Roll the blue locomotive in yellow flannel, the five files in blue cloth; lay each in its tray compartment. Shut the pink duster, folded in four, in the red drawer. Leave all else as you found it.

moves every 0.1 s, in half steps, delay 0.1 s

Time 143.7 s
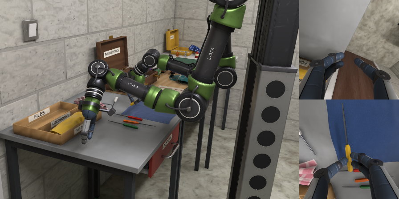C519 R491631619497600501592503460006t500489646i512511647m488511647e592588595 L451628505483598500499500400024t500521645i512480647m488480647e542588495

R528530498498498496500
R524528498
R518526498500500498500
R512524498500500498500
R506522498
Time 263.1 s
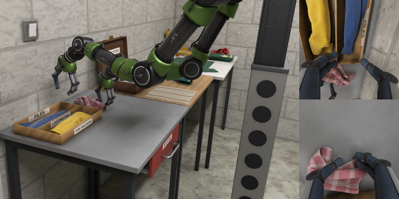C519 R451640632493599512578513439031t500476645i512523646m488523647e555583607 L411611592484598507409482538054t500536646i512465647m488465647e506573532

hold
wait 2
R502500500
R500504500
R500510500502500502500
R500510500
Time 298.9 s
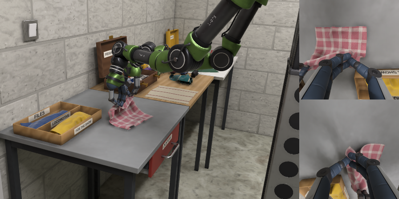C519 R484624624493599490589502455000t500494645i512506647m488506646e587569600 L473624585513598516441521422000t500505645i512496646m488496647e538556529

R506506514500506500500 L506502514
R506506514500506500500 L506504514
R506506514 L506502514
R508508514500504500500 L506502514500498500500
R508508514500506500500 L504502516
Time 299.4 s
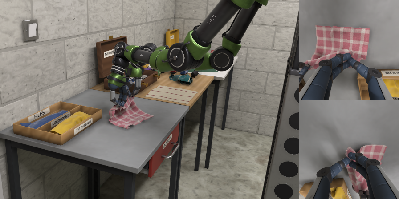C519 R485625628492599490587502451000t500494645i512506647m488506646e588569601 L474625589512598517441521422000t500505645i512496646m488496647e538555531

R508508514 L504502516
R506506514500506500500 L506502514
R506506514 L506502514
R506506514502504500500 L506502514
R508506514502504500500 L504502514
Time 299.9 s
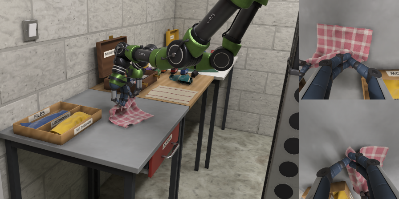C519 R486627631492599490585502448000t500494645i512506647m488506646e588569601 L475625592512598517442521422000t500505645i512496646m488496647e537553533

R508506512500506500500 L506502512
R506504508 L504500508
hold
hold
hold
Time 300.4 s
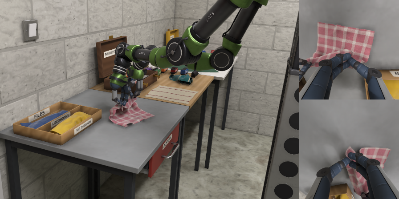C519 R487629634492599491584502446000t500494645i512506647m488506646e589569602 L476626595512598517442521422000t500505645i512496646m488496647e536552536

hold
hold
R500498498
L502500498500498500500
hold
L502498498
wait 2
R502494496 L502494498
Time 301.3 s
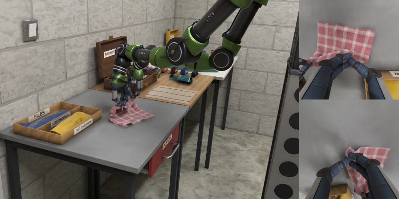C519 R487629634492599491584502446000t500494645i512506647m488506646e588569602 L476626595512598517442521421000t500505645i512496646m488496647e536552536

R502484496e498488500 L502484498e496486502
R502470498e496472500 L502470498e496470502
R500452498e496456502 L502454498e496456502
R502440498e496450502 L502440498e498450500
R502436498e496448502 L502438498e498448500
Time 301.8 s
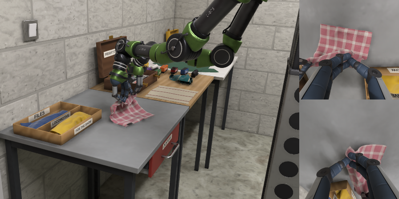C519 R487623633492599491584502446000t500494645i512506647m488506646e589566602 L476620595512598517442521421000t500505645i512496646m488496647e536548536

R502442498e496448502 L502442496e496446502
R502448498e496448502 L502448496e496446502
R500450498e496448502 L500450498e496446502
R500452498e496450502 L502452498e496446502
R502450498e496448502 L502450498e496446502
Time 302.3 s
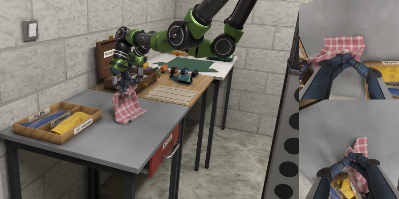C519 R487611633492599491584502446000t500494645i512506647m488506646e589555602 L476608595512598517442521421000t500505645i512496646m488496647e537537535

R502448498e496448502 L502448498e496446502
R502448498e496448502 L502448498e496446502
R502452498e496448502 L502452498e496446502
R502460498e496448502 L502460498e494444504
Re496462502 L502474498e494458504
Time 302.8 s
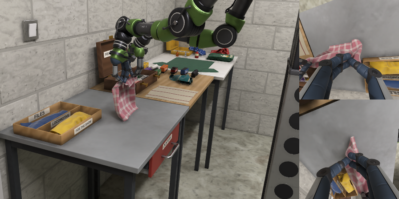C519 R487600633492599491584502446000t500494645i512506647m488506646e589544602 L476598595512598517442521421000t500505645i512496646m488496647e536526535

hold
hold
R500496500
hold
hold
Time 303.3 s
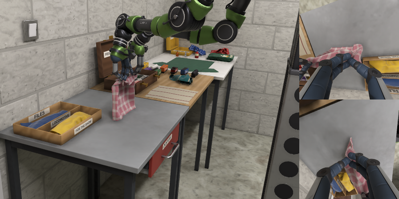C519 R487598633492599491584502446000t500494645i512506647m488506646e588539602 L476596595512598517442521421000t500505645i512496646m488496647e536521536

hold
R504496494 L502496494
R506488482502496502500 L506486482500504500500
R509478466502492502500 L512476468500506500500
R513472456502488502500 L515468456500508500500
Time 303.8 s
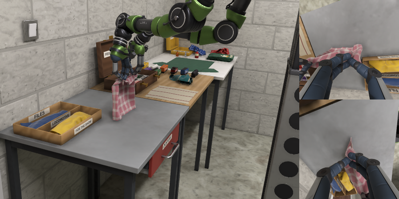C519 R487597632491599491585503447000t500494645i512506647m488506646e589539602 L476594594512598517441521422000t500505645i512496646m488496647e537522535

R517472450500488502500 L517466450498508502500
R517474450500490502500 L519468448
R517478448500490500500 L519472450498506500500
R517484448500490500500 L517478450
R517488448500490500500 L517486448500506500500
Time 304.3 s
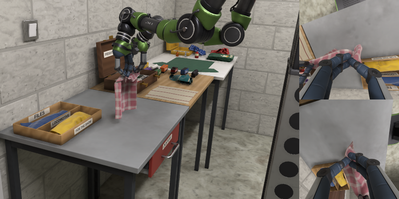C519 R490592622491599491589504454000t500494645i512506647m488506646e595541598 L480588583512598515437520425000t500505645i512496646m488496647e543530526

R519494446500490500500 L519492446
R519496444500492500500 L523496444498504502500
R521498442500492500500 L523496442498504502500
R521498442500492500500 L523498442
R523500442500490500500 L523498442500504500500
